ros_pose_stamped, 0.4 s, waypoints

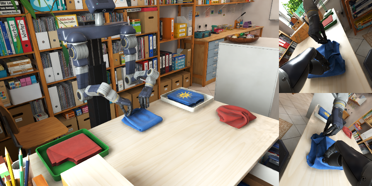R 400 -93 68, 3 8 -100, 33 94 8, 0, tips 12 44 125, 18 54 125, 4 55 127, -13 47 122, -27 49 109. L 403 51 68, 2 -9 -100, -29 95 -9, 0, tips 14 -38 125, 22 -50 126, 6 -50 127, -13 -47 122, -28 -49 109. Base. Camera 1386 -839 717, -69 61 -38, 68 74 -5
right_pose: {position: {x: 0.3996, y: -0.0926, z: 0.0683}, orientation: {x: 0.166, y: 0.985, z: 0.040, w: 0.007}}
right_gripper: {position: 0.0000}
right_thumb: {thumb_x: 0.0116, thumb_y: 0.0436, thumb_z: 0.1248}
right_index: {index_x: 0.0175, index_y: 0.0544, index_z: 0.1251}
right_middle: {middle_x: 0.0037, middle_y: 0.0550, middle_z: 0.1266}
right_ring: {ring_x: -0.0127, ring_y: 0.0467, ring_z: 0.1217}
right_little: {little_x: -0.0274, little_y: 0.0487, little_z: 0.1094}
left_pose: {position: {x: 0.4035, y: 0.0507, z: 0.0683}, orientation: {x: -0.145, y: 0.988, z: -0.045, w: 0.005}}
left_gripper: {position: 0.0000}
left_thumb: {thumb_x: 0.0141, thumb_y: -0.0380, thumb_z: 0.1254}
left_index: {index_x: 0.0223, index_y: -0.0499, index_z: 0.1256}
left_middle: {middle_x: 0.0059, middle_y: -0.0498, middle_z: 0.1266}
left_ring: {ring_x: -0.0127, ring_y: -0.0466, ring_z: 0.1216}
left_little: {little_x: -0.0275, little_y: -0.0487, little_z: 0.1092}
base: {forward: 0.0000, left: 0.0000, turn_left: 0.000}

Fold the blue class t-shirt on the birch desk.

right_pose: {position: {x: 0.3957, y: -0.0923, z: 0.0634}, orientation: {x: 0.166, y: 0.985, z: 0.040, w: 0.007}}
right_gripper: {position: 0.0005}
right_thumb: {thumb_x: 0.0190, thumb_y: 0.0777, thumb_z: 0.1076}
right_index: {index_x: 0.0199, index_y: 0.0372, index_z: 0.1178}
right_middle: {middle_x: 0.0047, middle_y: 0.0429, middle_z: 0.1212}
right_ring: {ring_x: -0.0127, ring_y: 0.0473, ring_z: 0.1210}
right_little: {little_x: -0.0271, little_y: 0.0495, little_z: 0.1094}
left_pose: {position: {x: 0.3991, y: 0.0511, z: 0.0636}, orientation: {x: -0.148, y: 0.988, z: -0.045, w: 0.007}}
left_thumb: {thumb_x: 0.0189, thumb_y: -0.0746, thumb_z: 0.1071}
left_index: {index_x: 0.0184, index_y: -0.0300, index_z: 0.1158}
left_middle: {middle_x: 0.0049, middle_y: -0.0372, middle_z: 0.1197}
left_ring: {ring_x: -0.0126, ring_y: -0.0464, ring_z: 0.1219}
left_little: {little_x: -0.0275, little_y: -0.0487, little_z: 0.1093}
base: {forward: 0.0006, left: -0.0001, turn_left: 0.000}
